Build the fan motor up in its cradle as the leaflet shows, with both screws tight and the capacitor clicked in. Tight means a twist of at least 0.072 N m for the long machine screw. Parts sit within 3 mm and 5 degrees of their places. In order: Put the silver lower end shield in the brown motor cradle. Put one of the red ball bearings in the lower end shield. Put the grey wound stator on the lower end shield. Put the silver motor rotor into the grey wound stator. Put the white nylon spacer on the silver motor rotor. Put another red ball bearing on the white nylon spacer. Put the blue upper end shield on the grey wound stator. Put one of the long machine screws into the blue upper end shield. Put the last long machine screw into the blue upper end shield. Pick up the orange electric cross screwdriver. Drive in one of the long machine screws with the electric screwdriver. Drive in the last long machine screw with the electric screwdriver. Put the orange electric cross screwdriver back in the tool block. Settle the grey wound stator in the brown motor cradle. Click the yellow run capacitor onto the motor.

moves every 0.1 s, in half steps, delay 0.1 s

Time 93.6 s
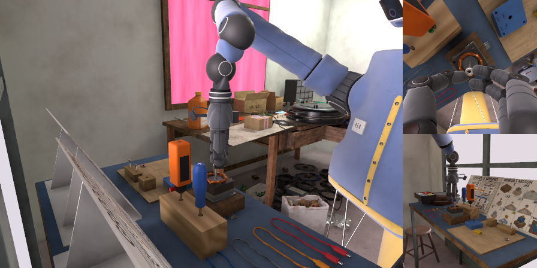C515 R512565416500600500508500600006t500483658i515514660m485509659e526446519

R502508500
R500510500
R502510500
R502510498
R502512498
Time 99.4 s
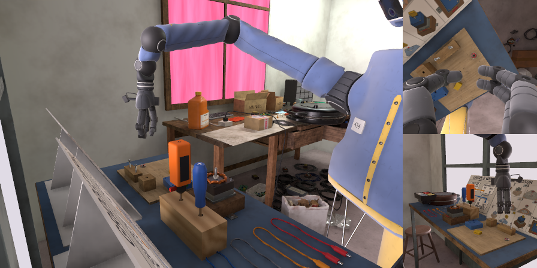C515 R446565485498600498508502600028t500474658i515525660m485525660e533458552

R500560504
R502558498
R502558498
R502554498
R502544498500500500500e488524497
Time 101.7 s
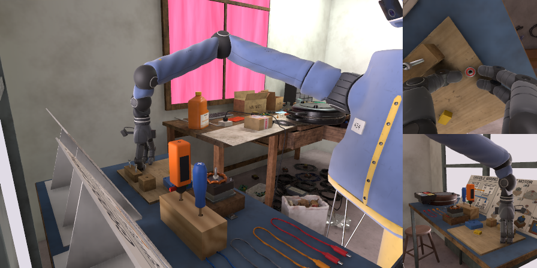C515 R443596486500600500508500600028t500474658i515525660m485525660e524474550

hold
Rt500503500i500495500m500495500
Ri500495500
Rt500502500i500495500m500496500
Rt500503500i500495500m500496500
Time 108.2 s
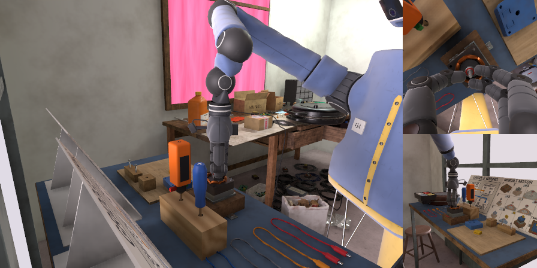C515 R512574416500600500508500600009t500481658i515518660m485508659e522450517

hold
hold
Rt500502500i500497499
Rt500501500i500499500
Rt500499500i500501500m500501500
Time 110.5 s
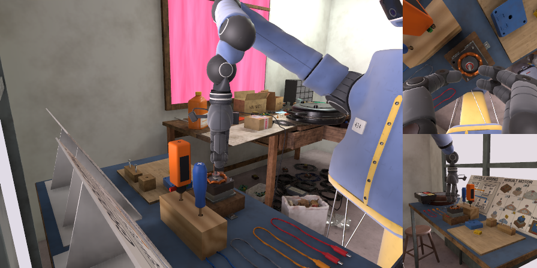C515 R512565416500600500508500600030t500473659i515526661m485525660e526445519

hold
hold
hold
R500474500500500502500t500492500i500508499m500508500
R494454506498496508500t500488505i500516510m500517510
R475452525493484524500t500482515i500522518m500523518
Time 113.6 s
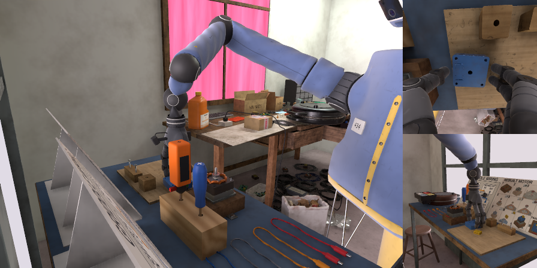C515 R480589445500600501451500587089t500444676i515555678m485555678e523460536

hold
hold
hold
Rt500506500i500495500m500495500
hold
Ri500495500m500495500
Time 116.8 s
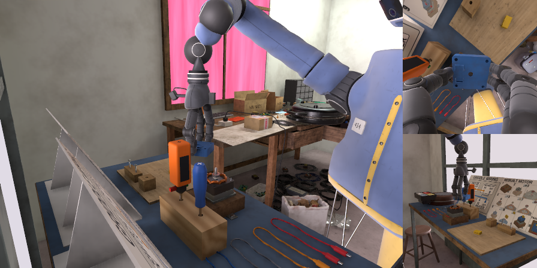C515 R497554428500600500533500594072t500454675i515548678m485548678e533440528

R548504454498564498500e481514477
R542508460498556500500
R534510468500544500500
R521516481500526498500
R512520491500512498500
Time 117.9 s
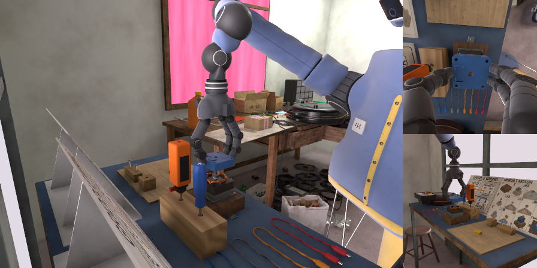C515 R510559416501600500581499559072t500454675i515548678m485548678e526445520

R500516498500498498500
R500522498502498498500
R502522498
R502520496500500500500
R502520498
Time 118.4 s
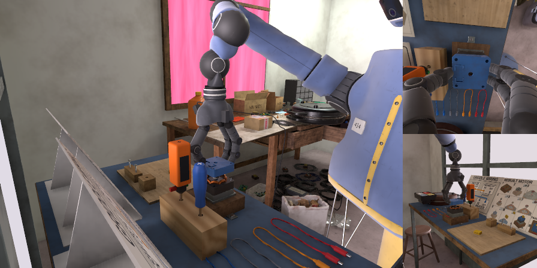C515 R509564416502600501580498560072t500454675i515548678m485548678e524447519

R502518500e494510500
R502514498
hold
hold
hold
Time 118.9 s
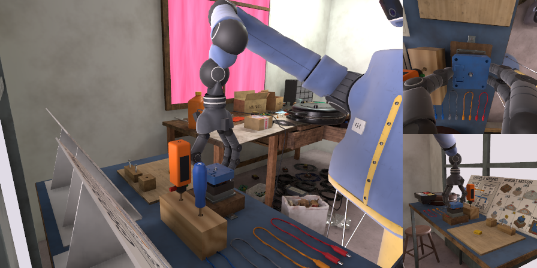C515 R509569416502600501580498560072t500454675i515548678m485548678e523450518

hold
hold
R504500498
R504504498
R502506498
R502506498
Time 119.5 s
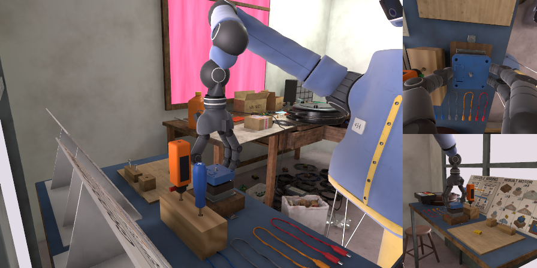C515 R510569416502600501580498560072t500454675i515548678m485548678e522450518

R502506498
R502504498
R502506498
hold
hold
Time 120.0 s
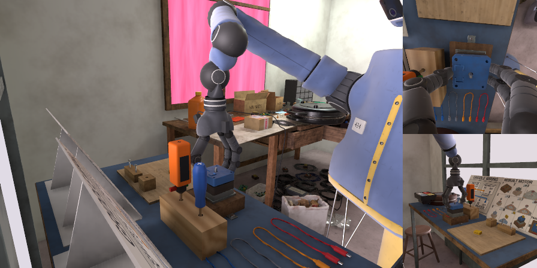C515 R510570416502600501580498560072t500454674i515549678m485548678e522451518

R502498498
R502492498
hold
R504494498
hold
hold
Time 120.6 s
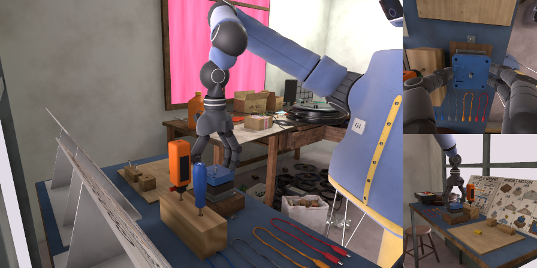C515 R510570416502600501580498560072t500454674i515549678m485548678e522450518

R502496498
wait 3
R502500496502500498500
R502504496502500496500
R500506496
R502508498
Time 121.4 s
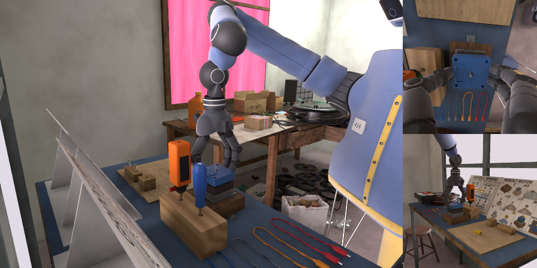C515 R510570416504600502580496560072t500454674i515548678m485548678e522451517

hold
hold
hold
R502498498
R502492498
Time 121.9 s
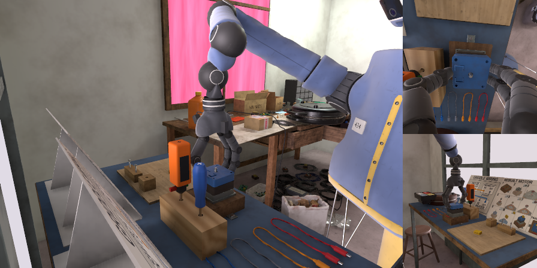C515 R510570416504600502580496560072t500454674i515548677m485548678e522451517

hold
hold
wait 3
R504498498
R504502498
R502504496
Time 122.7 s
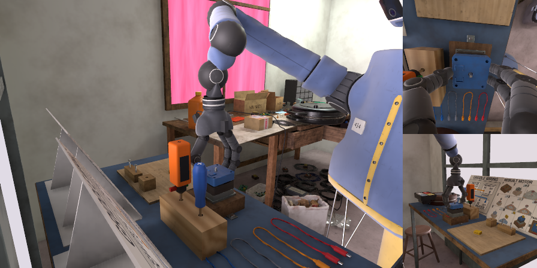C515 R510570416504600502580496560072t500454674i515548677m485548678e522451517

R502504496
R502502498
hold
R504500498
hold
R504500498500500500500
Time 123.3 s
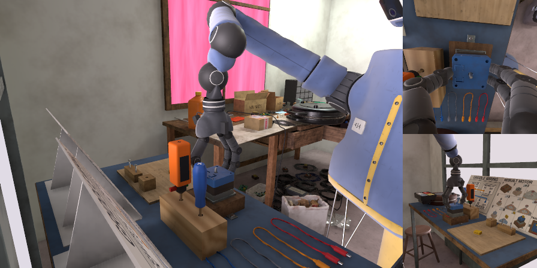C515 R510571416504600501580496560072t500454674i515548677m485548678e521451517

Rt500522496
Rt500517497i500485498m500485498
Rt500506500i500495500m500495500
Rt500499501i500501500m500501500
R502498498t500498502i500502500m500502500
Rt500497502i500503500m500503500
Rt500497501i500504500m500504500
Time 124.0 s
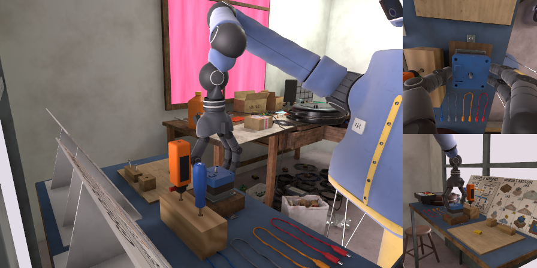C515 R510571416503600501580497560077t500451676i515550678m485550678e521452518

Rt500492500i500506500m500507500
R502498498m500504500
Rt500495500i500502500
hold
hold
hold
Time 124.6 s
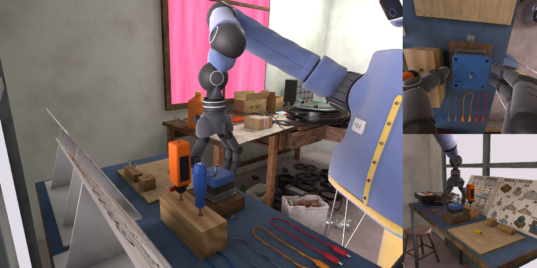C515 R510571416504600501580496560090t500443677i515556678m485556678e521452518

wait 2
R502496498
R502482498
R502466498e514480507
R502456498
R504456498
R502464498
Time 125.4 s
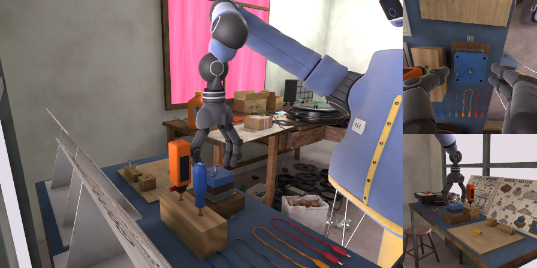C515 R510564416504600501580496560090t500443677i515556678m485556678e524448518

R502476498
R502488498
hold
hold
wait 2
R484494509498508510500t500509500i500491500m500491500
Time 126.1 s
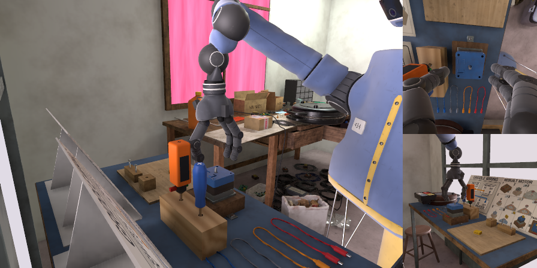C515 R510560416504600501580496560090t500443677i515556678m485556678e526445519

R463490520493518520500t500512495i500487495m500488495
R444484535489528528500t500512493i500488493m500488493
R426482547484534533500t500510489i500487485m500487485e525508575
R416484550482538533500t500513486i500488486m500488486e524514579
R412486550481540529500t500511489i500489490m500489490e519524573
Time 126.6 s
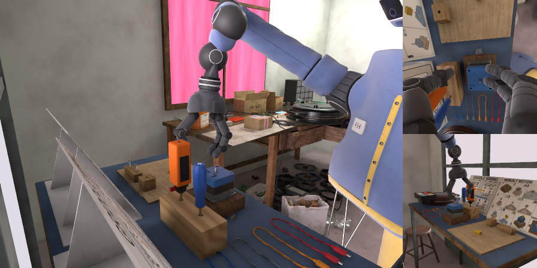C515 R497557424485599495589516543060t500457669i515540669m485540670e530446531

R407490552483542519500i500490496m500490496e513530569
R405494552483540511500i500488499m500489499e505536556
R405500552488540499500t500502500i500489500m500489500e498536538
R405504552491540488500t500505500i500495500m500495500e489532518
R404510550497540476500t500506500i500496500m500496500
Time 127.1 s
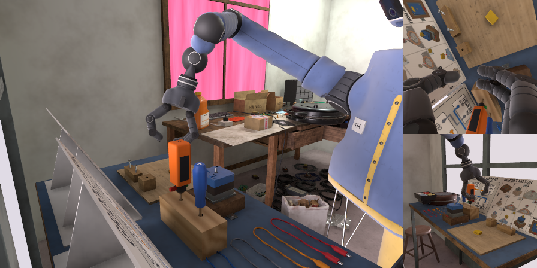C515 R474556437468594490594532508033t500468658i515524660m485524660e533453546

R404514548502540466500t500505500e466506446
R406522546506540460500t500504500e462488408
R414526542510536462500t500505500e457490388
R437542529509528472500t500505500e460506404
R463556518507516484500t500502499i500498499m500498499
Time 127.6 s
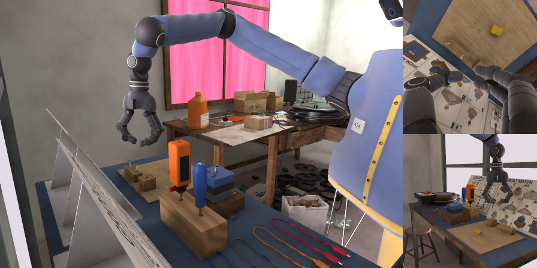C515 R446562452499600498595500468020t500476659i515518660m485519660e524454530

R485558511504508494500t500502500i500500501m500499500
R498554502t500502499i500498499m500498499
R502540498502500502500t500501501i500501501m500501501
R502526496
R502510496
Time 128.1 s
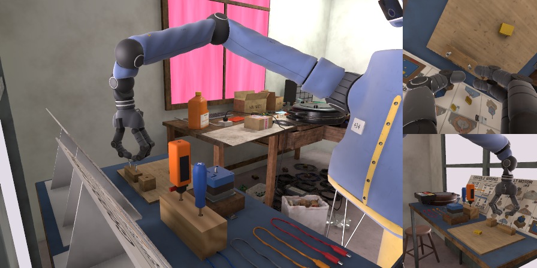C515 R441577455507600501592493460015t500480658i515517659m485518660e518461522

R502502498i500501500
hold
hold
hold
R504510496
R506522496
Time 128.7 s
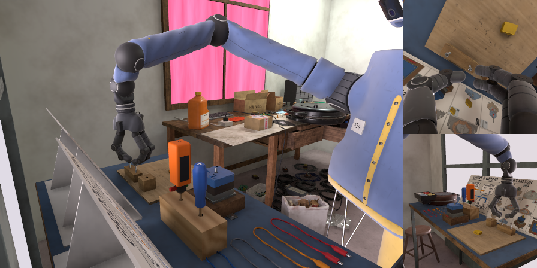C515 R441579455507600501592494460016t500480659i515519660m485519660e517462522

R506526498
R504518498
R502506498
R502498498
hold
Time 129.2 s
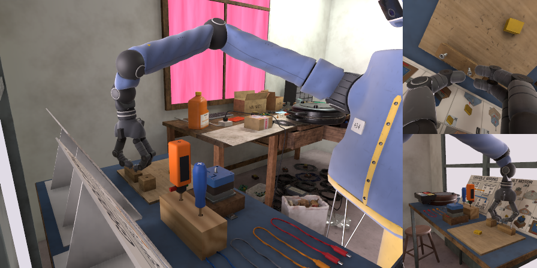C515 R442584455507600501592494460016t500480659i515519660m485519660e516465523

hold
Rt500505500i500496500m500495500
Ri500495500
Rt500505500i500495500m500494500
Rt500504500i500495500m500494500
Rt500504500i500495500m500494500
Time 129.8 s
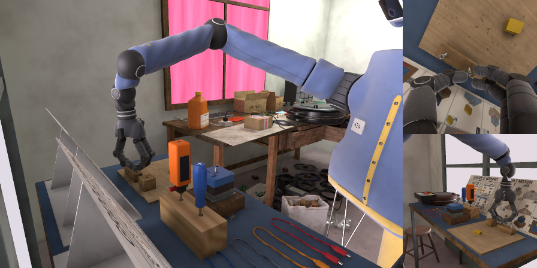C515 R442584455507600501592494460008t500484659i515515660m485515660e516465523

Rt500504500i500495500m500494500
Rt500500499i500500499m500499499
R502498498t500500498i500499499m500500499
hold
Rt500502499i500497499m500499499
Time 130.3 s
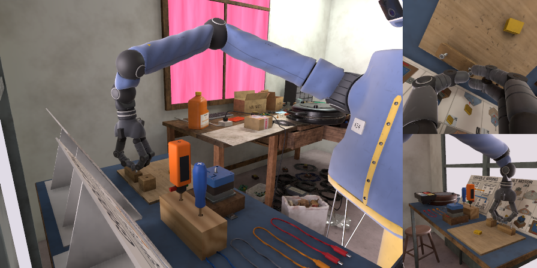C515 R442584455507600501592494460000t500487659i515512660m485508660e516465523

hold
hold
R502482498m500499500e502490492
R502466498
R504458498
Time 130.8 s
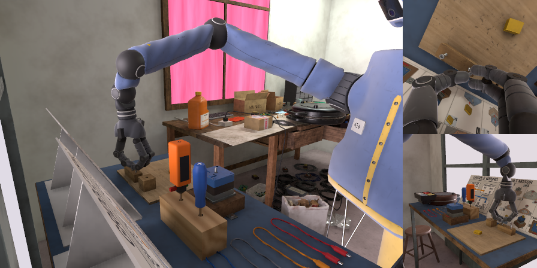C515 R442583455507600501592494460000t500487658i515511660m485508659e516464523

R504460500
R502450500
R502436498
R504416496
R510402494e529438473
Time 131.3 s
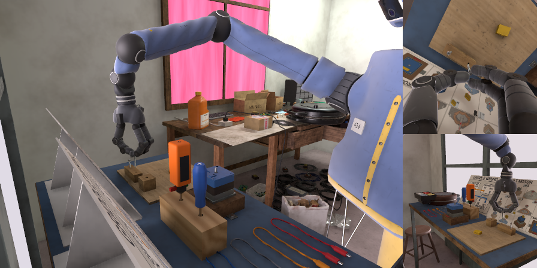C515 R442570455507600501592494460000t500487658i515511660m485507659e519457522

R537412484e539426478
R567432471e536444498
R588460464
R596484460500502498500
R600496459500502498500
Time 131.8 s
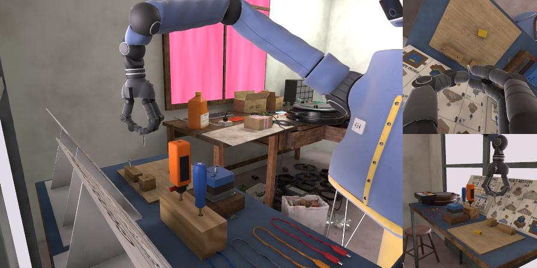C515 R454551449506600501592495460000t500487658i515511660m485507659e529442522

R602498457e511494521
R604496455e511492515
R604496455500502498500e507496512
R602502457e504502510
R602506457e502504508
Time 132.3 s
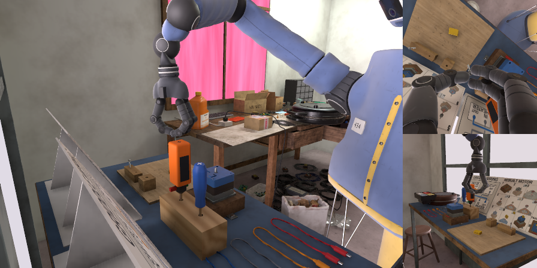C515 R482550438505600502591496459000t500487658i515511660m485507659e534439528

R600506457e498504504
R596506458e496504500
R584514464e492508498
R565524473498502498500e488514497
R537526484
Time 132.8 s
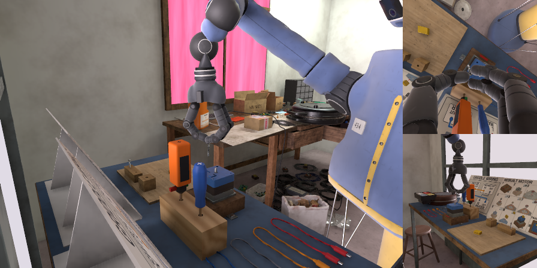C515 R507552427505600502591496459000t500487658i515511660m485507659e534438527

R512526493
R502514496
R502504498500500498500
hold
hold
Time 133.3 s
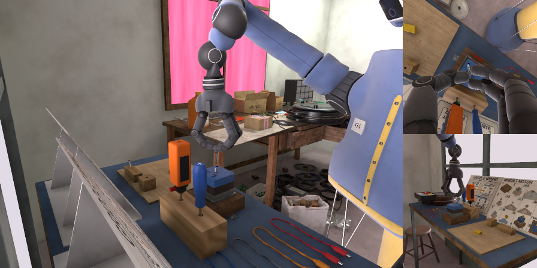C515 R511557425507600501591494458000t500487658i515511660m485507659e532441526

hold
R502498500498500498500
R502500502496500494500
R502502502496500494500
R502502500496500494500
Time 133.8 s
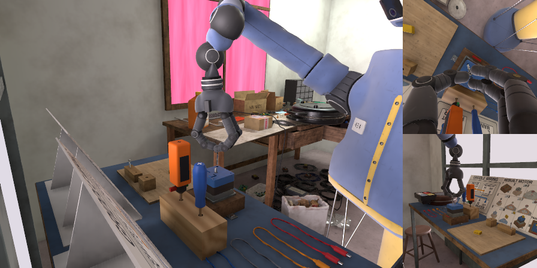C515 R511558426509600500590492458000t500487658i515511660m485507659e532442528

R504498498
hold
hold
hold
hold
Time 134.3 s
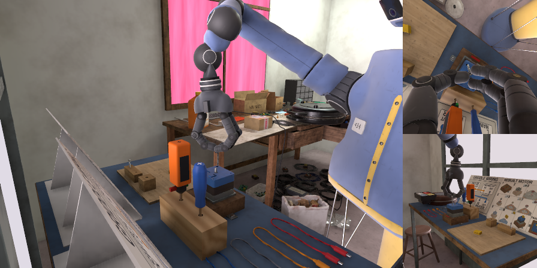C515 R512558426512599498590488458000t500487658i515511660m485507659e531443530

R500500498
R500504498
R500504498
R502504498
R502504498
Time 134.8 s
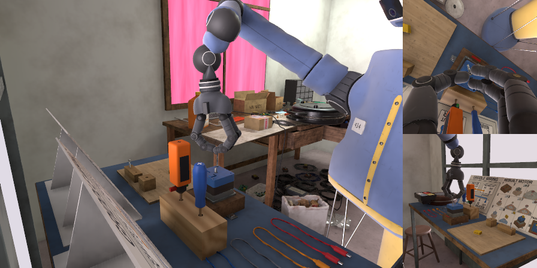C515 R511559426512599498590488458000t500487658i515511660m485507659e531444530

R502504498
hold
hold
hold
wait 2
R504490498
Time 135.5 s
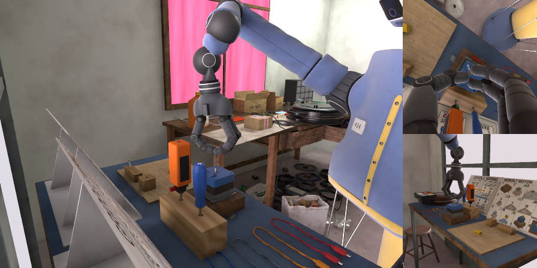C515 R511560426512599498590488458000t500487658i515511660m485507659e530445529

R504482498
R502486498
hold
hold
hold
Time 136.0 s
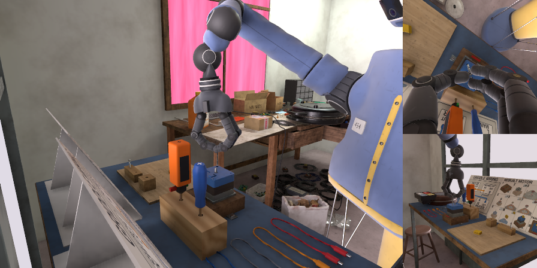C515 R511558426512599498590488458000t500487658i515511660m485507659e531444530

hold
R502500496
R502506496
R502508496
R502506498
R502506498
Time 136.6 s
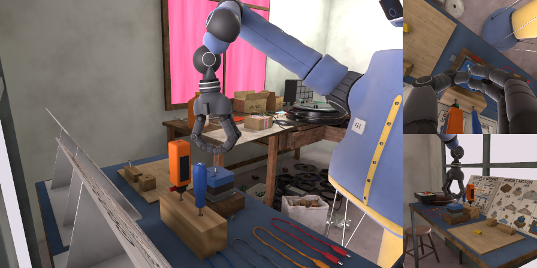C515 R511560426512599498590488458000t500487658i515511660m485507659e530444529

R502506498
hold
hold
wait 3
R502506498
R502514498
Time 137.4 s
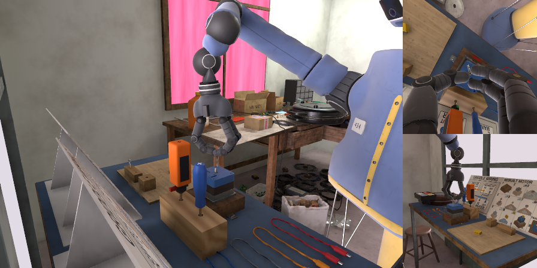C515 R511561426512599498590489458000t500487658i515511660m485507659e530445529

R502522498e492510496
R502524498
R502526498
R502526498
R502524498
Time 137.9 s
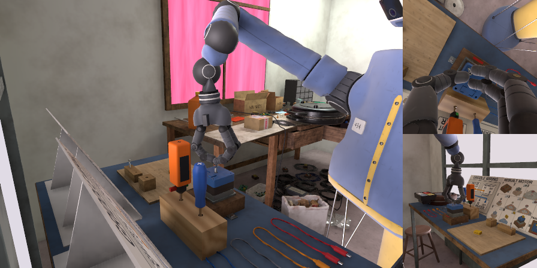C515 R511567425512599498590488458000t500487658i515511660m485507659e527448528

R502518498
R502508498
hold
hold
R504500498i500498499
Ri500499500
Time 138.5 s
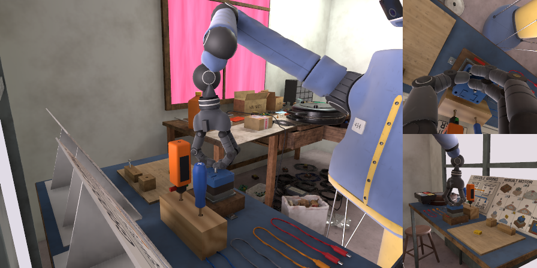C515 R511571426512599498590489458000t500488657i515511660m485507659e526451528

R502498498t500498500i500502500m500502500
R502496498t500497500i500503500m500503500
R502478498t500495500i500504500m500505500
R502458498t500493501i500506500m500509501
R504454498t500495501m500508501e518476503
